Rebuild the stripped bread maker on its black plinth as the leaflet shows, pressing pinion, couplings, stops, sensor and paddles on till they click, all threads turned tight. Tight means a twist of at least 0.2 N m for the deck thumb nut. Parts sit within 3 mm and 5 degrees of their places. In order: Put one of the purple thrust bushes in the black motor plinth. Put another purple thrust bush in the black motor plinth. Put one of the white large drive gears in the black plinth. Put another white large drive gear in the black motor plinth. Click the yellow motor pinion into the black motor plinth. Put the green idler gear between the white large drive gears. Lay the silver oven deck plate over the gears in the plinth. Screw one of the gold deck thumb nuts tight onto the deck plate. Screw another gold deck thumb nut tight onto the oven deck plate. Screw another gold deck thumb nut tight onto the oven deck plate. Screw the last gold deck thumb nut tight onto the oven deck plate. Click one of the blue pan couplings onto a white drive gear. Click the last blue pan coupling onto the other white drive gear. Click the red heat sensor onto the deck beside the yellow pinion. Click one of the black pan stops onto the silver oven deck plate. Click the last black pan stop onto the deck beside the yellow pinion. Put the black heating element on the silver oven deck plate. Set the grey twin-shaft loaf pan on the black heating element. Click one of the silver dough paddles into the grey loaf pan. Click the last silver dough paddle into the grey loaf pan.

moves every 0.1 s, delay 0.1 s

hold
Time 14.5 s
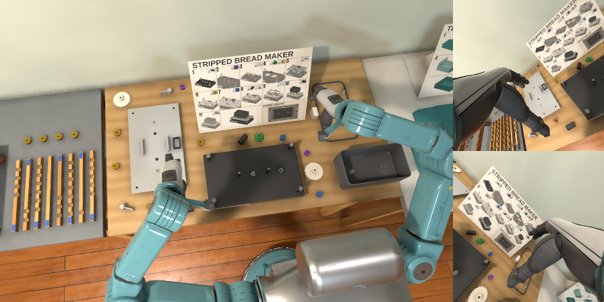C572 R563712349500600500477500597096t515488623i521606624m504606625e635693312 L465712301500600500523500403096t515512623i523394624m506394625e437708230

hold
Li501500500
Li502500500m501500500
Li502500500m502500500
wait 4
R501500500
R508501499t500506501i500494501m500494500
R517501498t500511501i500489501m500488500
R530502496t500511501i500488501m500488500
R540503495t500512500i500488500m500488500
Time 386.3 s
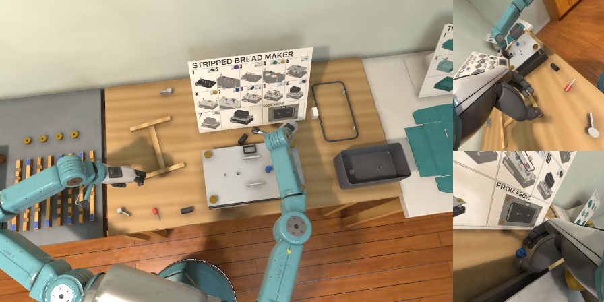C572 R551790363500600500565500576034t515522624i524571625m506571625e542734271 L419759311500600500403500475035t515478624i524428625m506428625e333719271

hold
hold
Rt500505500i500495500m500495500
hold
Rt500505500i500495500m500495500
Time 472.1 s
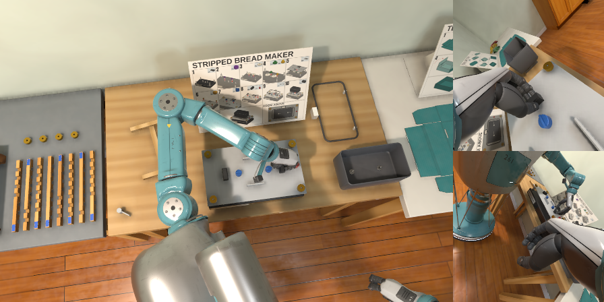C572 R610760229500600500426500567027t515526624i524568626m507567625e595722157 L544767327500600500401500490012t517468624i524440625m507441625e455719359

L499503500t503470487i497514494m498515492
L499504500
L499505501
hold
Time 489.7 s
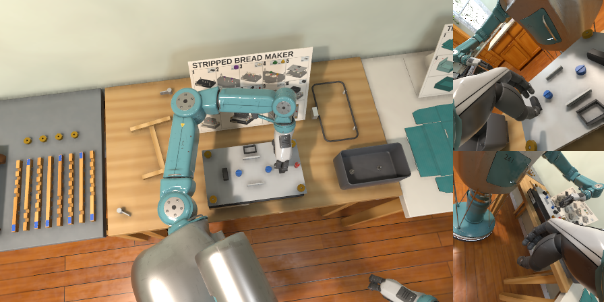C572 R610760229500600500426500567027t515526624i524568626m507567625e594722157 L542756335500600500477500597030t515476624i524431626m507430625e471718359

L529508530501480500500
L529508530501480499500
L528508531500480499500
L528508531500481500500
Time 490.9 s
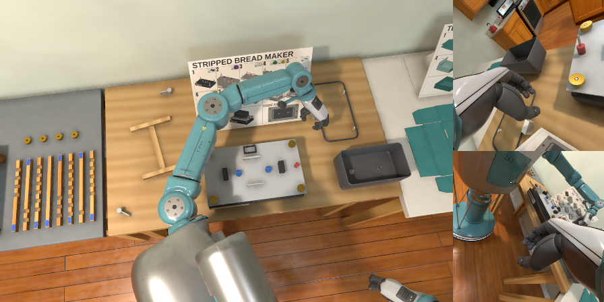C572 R610760229500600500426500567027t515526624i524568626m507567625e595722157 L572766370499600500411499545030t515476624i524431626m507430625e488720356

L510508521500481500500
L511508520501481500500
L511508520501480500500
L511507521500480499500
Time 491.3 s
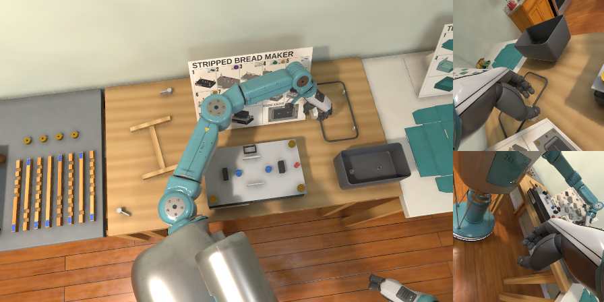C572 R610760229500600500426500567027t515526624i524568626m507567625e595722157 L577769378499600500402499518030t515476624i524431626m507430625e491721355

L511507520500481499500e509498496
L510507519501482500500
L508508515501486500500
L505511509501491500500
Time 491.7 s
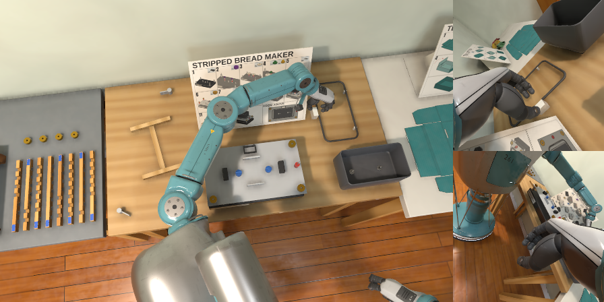C572 R610760229500600500426500567027t515526624i524568626m507567625e595722157 L581772386499600499400499491030t515476624i524431626m507430625e495721353

L502510504
hold
hold
hold
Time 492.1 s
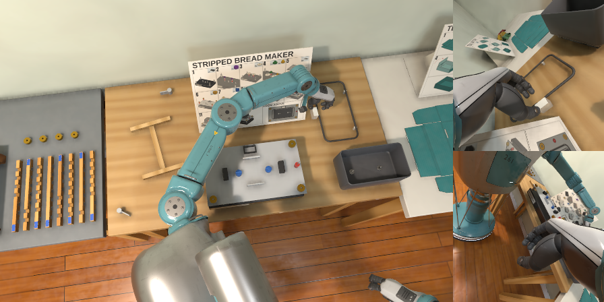C572 R610760229500600500426500567027t515526624i524568626m507567625e595722157 L582775388499600500401499486030t515476624i524431626m507430625e496722352

hold
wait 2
L501507500
L502515500
L502522499
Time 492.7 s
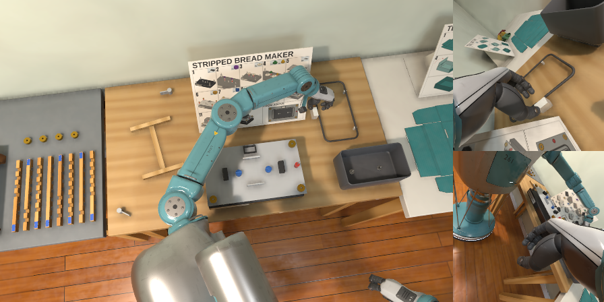C572 R610760229500600500426500567027t515526624i524568626m507567625e595722157 L583778388500600500401500486030t515476624i524431626m507430625e497723352

L501523500
L501518500500500499500
L500512500
hold
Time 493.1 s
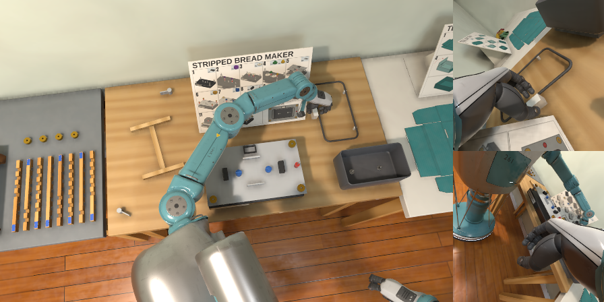C572 R610760229500600500426500567027t515526624i524568626m507567625e595722157 L583786388500600500401500486030t515476624i524431626m507430625e497728352

L500501500
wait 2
Lt500495500i500506500m500504500
hold
Li500506500m500504500
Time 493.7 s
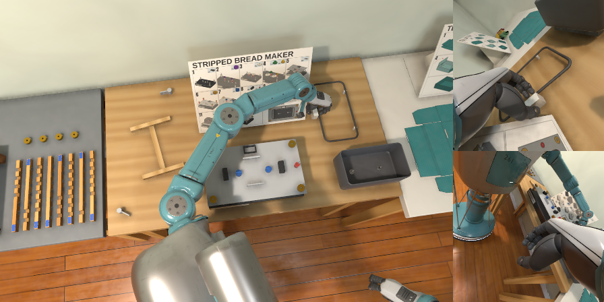C572 R610760229500600500426500567027t515526624i524568626m507567625e595722157 L583786388500600500401500486026t515474624i524434626m507432625e497728352

Lt500496500i500506500m500505500
Lt500496500i500501500
Lm500505500
Lt501494498i499505498m499503499
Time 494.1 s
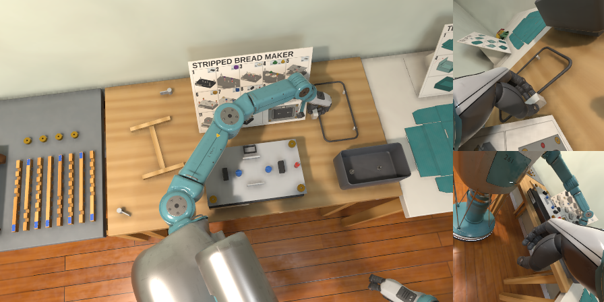C572 R610760229500600500426500567027t515526624i524568626m507567625e595722157 L583786388500600500401500486017t515470625i524438626m507437625e497728352

Lt501493498i499506499
Lt501491498i499507499m499503499
Lt501490498
Lt501489497i499507498m500504499
Lt501487496i499508497m500505498
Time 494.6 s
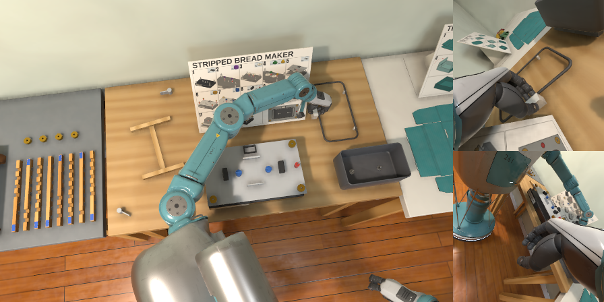C572 R610760229500600500426500567027t515526624i524568626m507567625e595722157 L583786388501600500401501486013t515468624i524441626m506440625e497728352

Lt501486496i499509497
Lt501485496m500506498
Lt501484495i498510497
Lt501483495
L500500500t501482494i498511497m500507497
L500499500t501481494
L500495500
L500489500t501479492i498512495m499508496
L500485500
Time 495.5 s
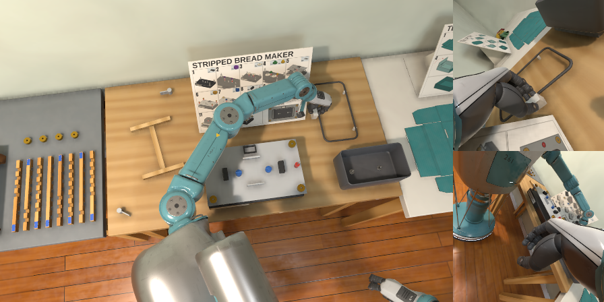C572 R610760229500600500426500567027t515526624i524568626m507567625e595722157 L583784388500600500401500486013t515468624i524441626m507440625e497727352

L500484499t502478492i497513495m499509496
L500484500t503478492m499511495
L500484500t504477492i497514495
L500488500t504476491i498515494m499513494
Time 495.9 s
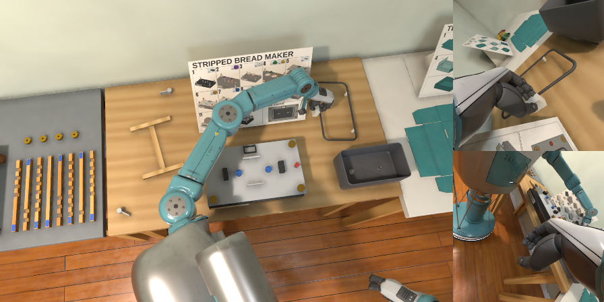C572 R610760229500600500426500567027t515526624i524568626m507567625e595722157 L583778388500600500401500486012t514467624i524440626m506439625e496724352

Li498516494
Lt504475490m499514493
Lt505474489i496516493
hold
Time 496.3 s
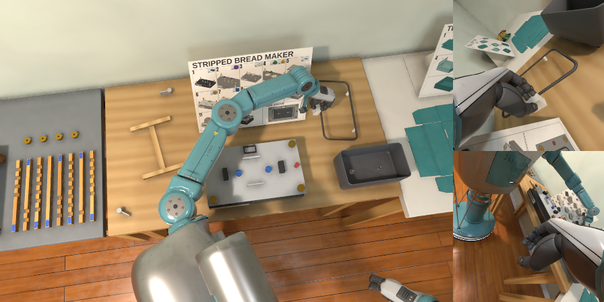C572 R610760229500600500426500567027t515526624i524568626m507567625e595722157 L583776388500600500401500486012t514467624i525441626m506439625e496723352

Lt505472489i495517493m499515493
Lt505471488i496518492m499516492
hold
L500499500t506469487i497520492
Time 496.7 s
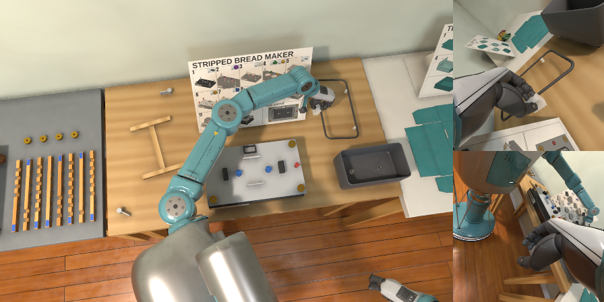C572 R610760229500600500426500567027t515526624i524568626m507567625e595722157 L583776388500600500401500486012t514467624i524441626m505439625e496723352

Lt506468486m500516492
hold
Lt506467485i497521491m500517491
Lt506466484i497522490
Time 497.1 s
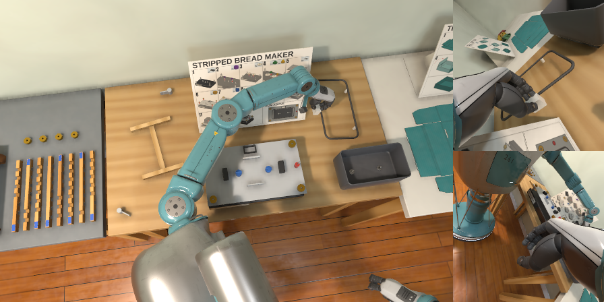C572 R610760229500600500426500567027t515526624i524568626m507567625e595722157 L583776388500600500401500486012t514467624i524441626m506439625e496723352

L500498500
L500494500t506464482m498519490
L500488500t509463481i489518491m497520489e499491500
L500480500t512462480m496521488
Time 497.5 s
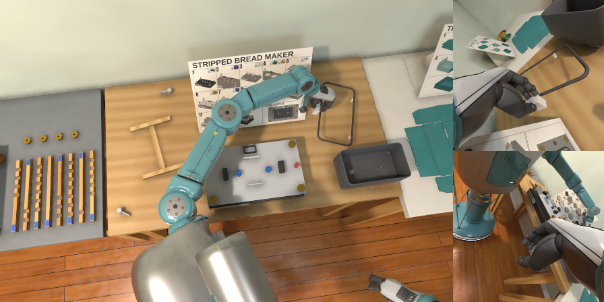C572 R610760229500600500426500567027t515526624i524568626m507567625e595722157 L583774388500600500401500486010t510467623i530446624m509438626e496722352

L500472500t513462480i490518491m496522488
L500464500t514460479i489519490m499523487
L499457499500501500500
L494451495499505499500t515460478i496522489m495522488
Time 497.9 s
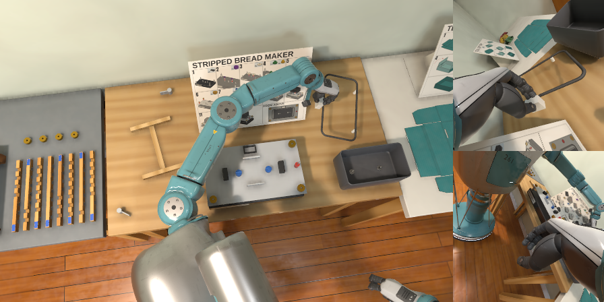C572 R610760229500600500426500567027t515526624i524568626m507567625e595722157 L583760388500600500401500486011t511467624i526443625m507439625e497715352

L487452490499509499500
L478465485500514500500i494524488e478484507
L473481482500518500500e471490509
L471490481500519500500t506459478m498517490
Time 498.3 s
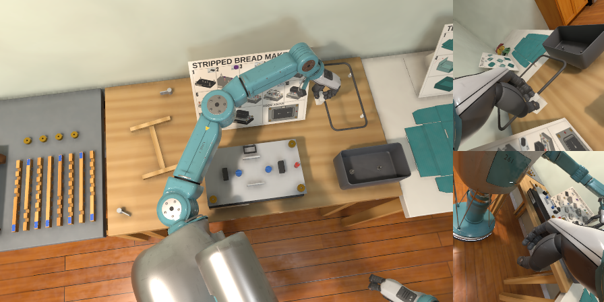C572 R610760229500600500425500567027t515526624i524568626m507567625e595722157 L575745382500600500400500505011t521467624i522440626m507444624e488709354

L471493480500520500500
L471493479500520500500t502460478m499514491
L471493479499520500500
L471493479499520500500t500460478m500513492
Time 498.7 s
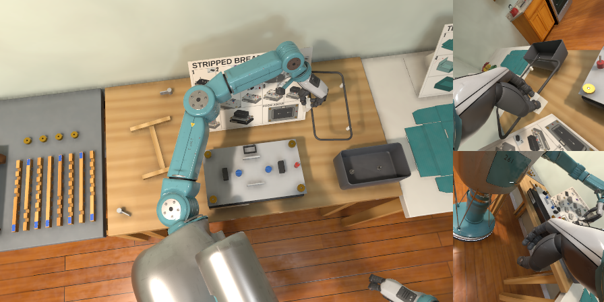C572 R610760229500600500426500567027t515526624i524568626m507567625e595722157 L562742374501600500406500533010t523467624i522440626m508444623e477710357

L471494479499520500500
L471494479499520500500
L471493480499520500500t497460479
L471493480500520501500e484498501
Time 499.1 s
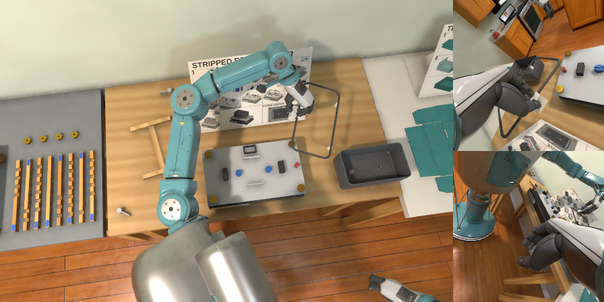C572 R610760229500600500426500567027t515526624i524568626m507567625e595722157 L550739365501600500419501559010t522467624i522440626m508444624e469711359

L471494479500519501500
L471494479499519500500t497460479m498514493
L471493480499520500500
L471493480499520500500
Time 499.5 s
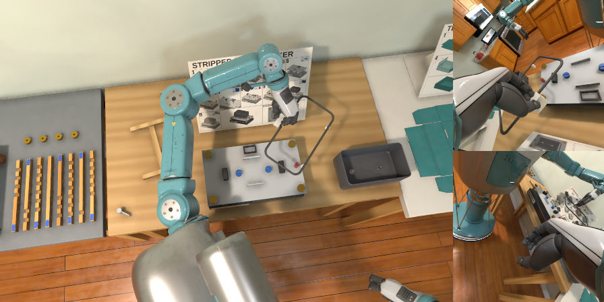C572 R610760229500600500426500567027t515526624i524568626m507567625e595723157 L538736357501600500439500579011t520467624i522440626m509442624e462711359

L471494479499520501500t497460479m496515492
L471494479499520501500
L471495479499520501500
L472503480499520500500t502462480i497526488m500519489e486502500
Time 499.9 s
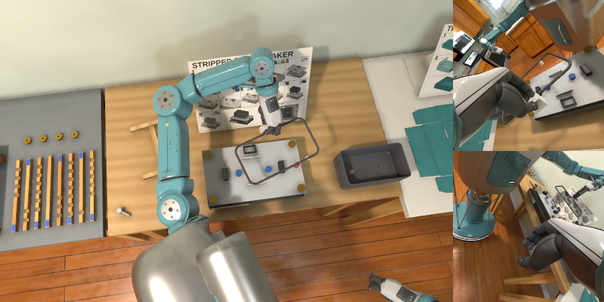C572 R610760229500600500426500567027t515526624i524568626m507567625e595723157 L525734348500600500464500593011t514466624i522440626m504440625e457712359

L474514481499518500500e484504499
L481528487499512500500
L490538493499506501500t506460480i496524489m505520489
L497538498
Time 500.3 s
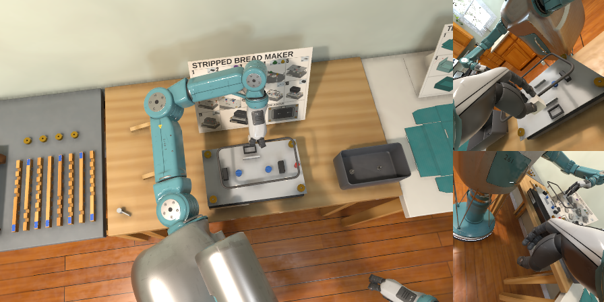C572 R610760229500600500426500567027t515526624i524568626m507567625e595722157 L517744343500600500482500598011t511467624i523442626m502440625e450716358

L500531499500501500500
L500522499i497523489m497519490
L500515500t513461480i498521489
L500507500
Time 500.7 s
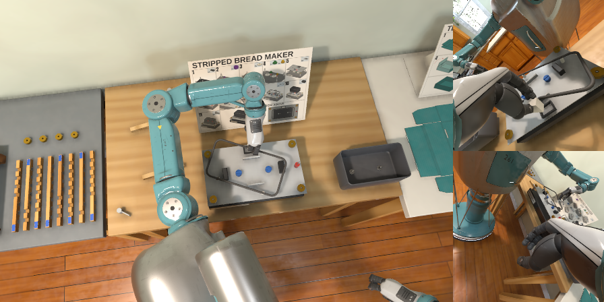C572 R610760229500600500426500567027t515526624i524568626m507567625e595722157 L517755343500600500483500598007t502465622i524448624m509439626e448719358

L500502500t520462481i496516492m496522488
hold
Lt521461480i497516491m496522487
hold
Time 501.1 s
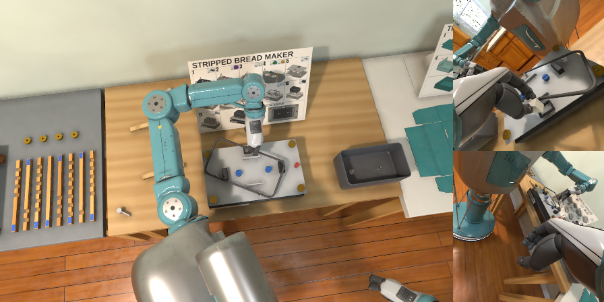C572 R610760229500600500426500567027t515526624i524568626m507567625e595722157 L517755343500600500483500598008t502466622i521447624m510440625e448719358

Lt523461480i498518491
hold
Lt523460479m496522487
hold
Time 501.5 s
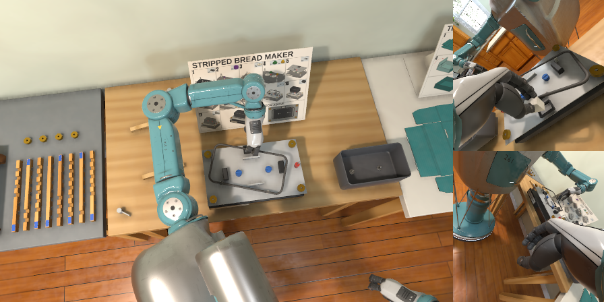C572 R610760229500600500426500567027t515526624i524568626m507567625e595722157 L517755343500600500483500598010t509467623i526445625m509440625e448719358

hold
Li492521489
hold
Li492524487m498519489
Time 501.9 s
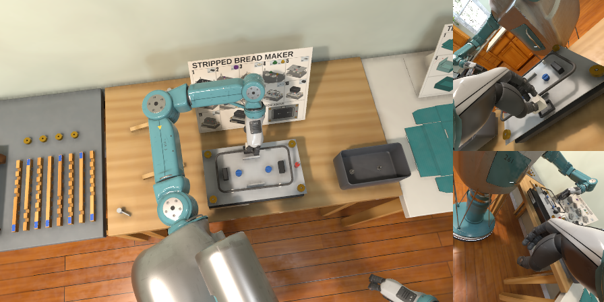C572 R610760229500600500426500567027t515526624i524568626m507567625e595722157 L517755343500600500482500598011t516469624i528442626m507442624e448719358

hold
Lm499514493
L500502501497500501500t501460478i497518492m498516491
L501506502494500502500t499472483i497520491m499504499
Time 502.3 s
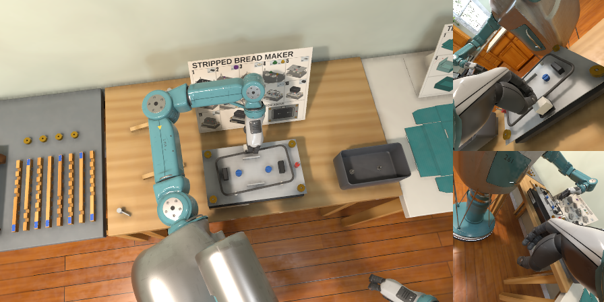C572 R610760229500600500426500567027t515526624i524568626m507567625e595722157 L517755343500600498483502598000t521452619i521445624m505457616e448719358

L501508503492501502500t494511505i503499501m501487509
L501505502494501501500t496508506i504503501m501490510
Li501504500
Lt498500502i500505500m501501502
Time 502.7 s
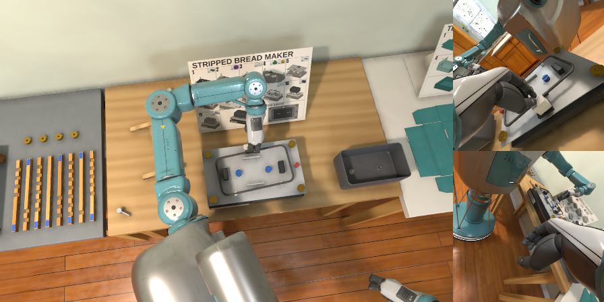C572 R610760229500600500426500567027t515526624i524568626m507567625e595722157 L517758343498599490483509598000t516459624i524446626m506448625e450720358

Lt501485495i498509497m500506497
Lt504469484i496516492m499514491
Lt504467482i495517492m499515491
Lt503476488i497513494m499511494
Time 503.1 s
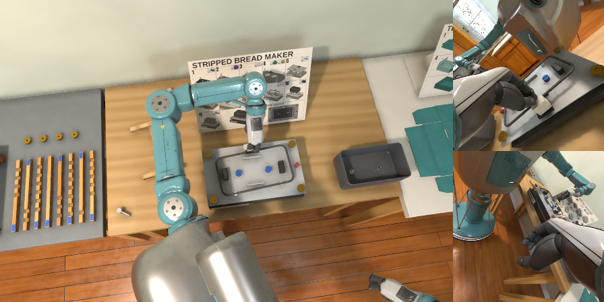C572 R610760229500600500426500567027t515526624i524568626m507567625e595722157 L517758343498600490483509598000t515452623i525450625m505451624e450720358

Lt501486493i497508497m500506497
Lt499499499i497501500m500500501
Lt498507501i499497501m500496502
Lm500496502
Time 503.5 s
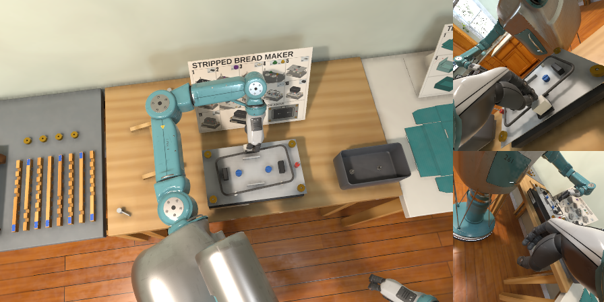C572 R610760229500600500426500567027t515526624i524568626m507567625e595722157 L517758343498600490483509598000t516449621i525450625m505453623e450720358

Lt498506501m500496502
Li500500501
hold
Li501499501
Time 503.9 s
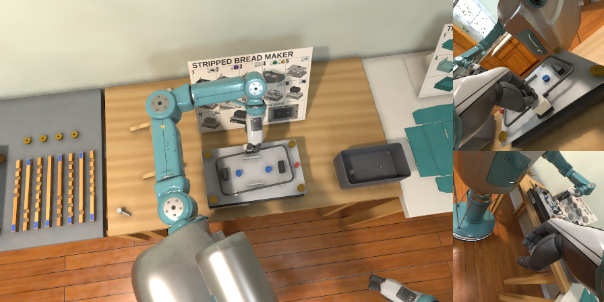C572 R610760229500600500426500567027t515526624i524568626m507567625e595722157 L517758343498600490483509598000t516451620i525449626m505453623e450720358

Lt497506501m499495503
hold
hold
L500495500501500500500
L500488500503500499500
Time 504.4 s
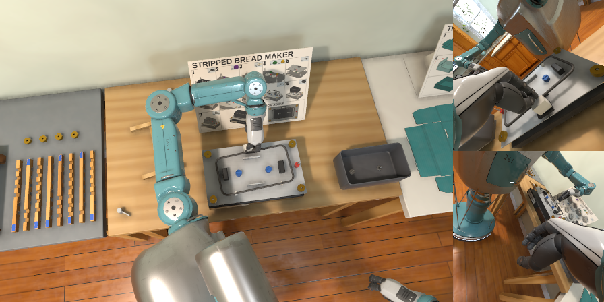C572 R610760229500600500426500567027t515526624i524568626m507567625e595722157 L517757343498600491483509598000t516452620i526448626m504453624e450720358

L500478499503500499500
L500470499503500499500
L500467499503500500500
L500468499503500500500
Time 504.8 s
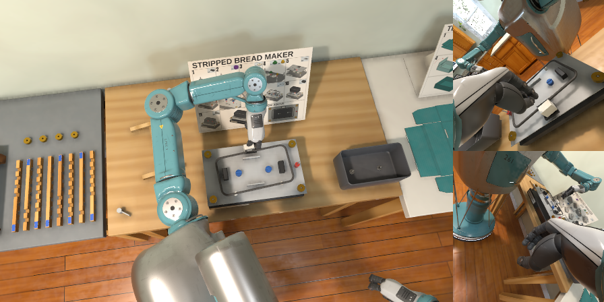C572 R610760229500600500426500567027t515526624i524568626m507567625e595722157 L517746343499600496483504599000t515453620i526448626m504452624e451717358

L500474500503500499500
L500483500503500499500t498504501
L500492500502500500500
hold
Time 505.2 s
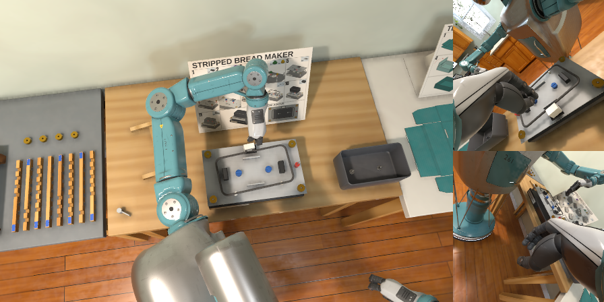C572 R610760229500600500426500567027t515526624i524568626m507567625e595722157 L517738343500600500483500599000t515454620i526448626m504450625e453715359

Li499501500
hold
Lt499495498i498504498m500503498
Lt501479490i496512495m499511494
Lt502474486i495514493m499514492
Lt501484492i497508496m501508496
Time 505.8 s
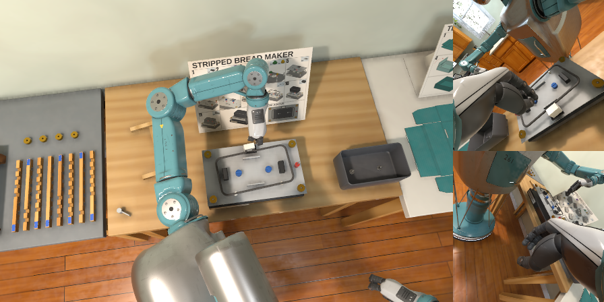C572 R610760229500600500426500567027t515526624i524568626m507567625e595722157 L517738343500600500483500599000t514448618i525453624m502452624e453715359

Lt499500500i498500500m500501500
Lt496508503i500496501m498497501
Lt498514506i501494502m501494503
R497499503 L497499499500499500500
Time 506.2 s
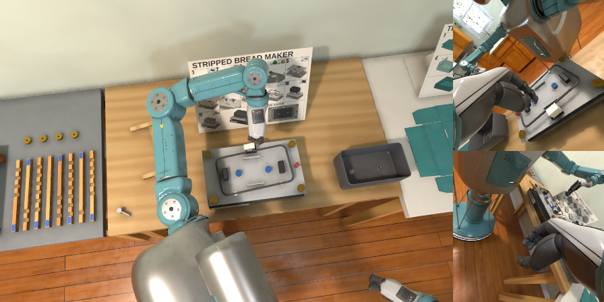C572 R610760229500600500426500567027t515526624i524568626m507567625e595722157 L517738343500600500483500599000t514445616i524453624m503453623e453715359

R491498508500501500500 L492499497500496500500
R481495517500502500500 L485498495500492500500t496512505i501497501
R472492525500504500500 L477497493500487500500
R465489532500505500500 L470496491500484500500t496512504i502497501
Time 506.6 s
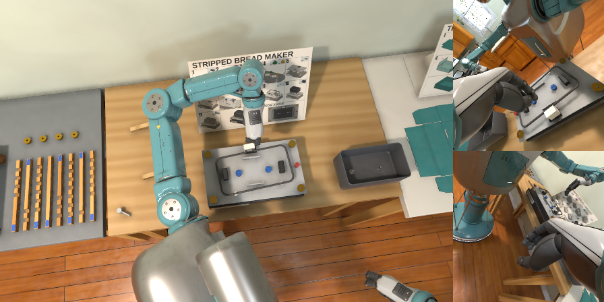C572 R605758234500600500427500568027t515526624i524568626m507567625e595722159 L513737342500600500475500597000t515446617i525452624m504452624e445716357

R461488535500505500500e503491514 L467496489500482500500i502497502
R460488536500505500500e504490520 L466496489500481500500t495512504
R460489536501505500500e504491523 L466496489500481500500t495512504
R459489536501505501500e503490526 L467496489499481500500
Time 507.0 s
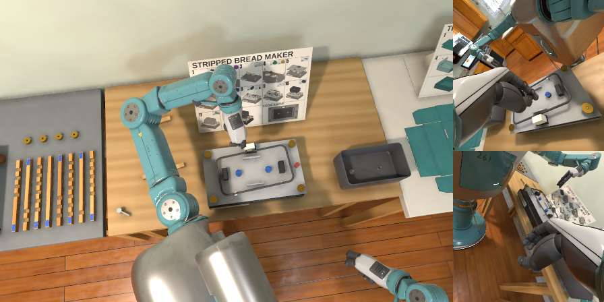C572 R589754249501600499432501574027t515526624i524568626m507567625e597718167 L499735337500600501450500587000t515446617i526450626m504453624e427721350

R459488536501505501500e502487529 L467496489499482500500e466517479
R460489536500505500500 L466496489500482500500i501498501
R460489536500505500500 L466496489500481501500
R460488536501505500500 L466496489499481501500
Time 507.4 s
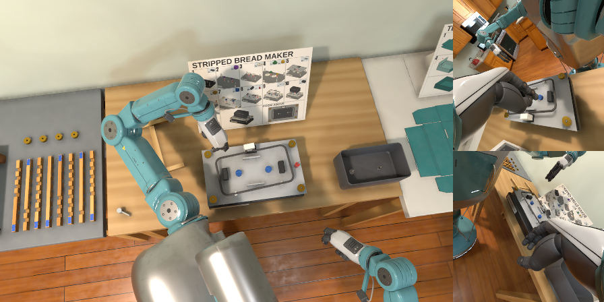C572 R572749265500600499438501578027t515526624i524568626m507567625e597712181 L485734333501600501429500570000t515447617i526450626m504453624e413729340

R460488536501505500500e493482538 L466496488499482500500t494511503
R460489536501505500500e490480539 L466496489500482500500i502497500e480519473
R460489537501505500500e487480540 L466496489500482500500e482517471
R460489537501505501500e484482540 L467496489499481501500m499495503e477509466
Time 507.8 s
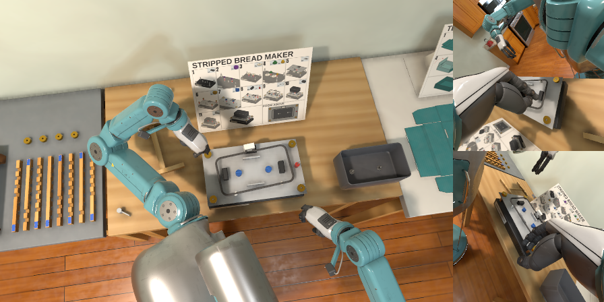C572 R555744280501600499444501583027t515526624i524568626m507567625e593705198 L470732328501600501412500548000t515448616i526451625m504453624e403736328

R460488536500505501500 L467495489499481501500i502496501e478505463
R460489535500505500500 L467496489500482501500e483508466
R460489536501506500500 L468496490500483500500e487510470
R461489536501505500500 L474497491499486500500
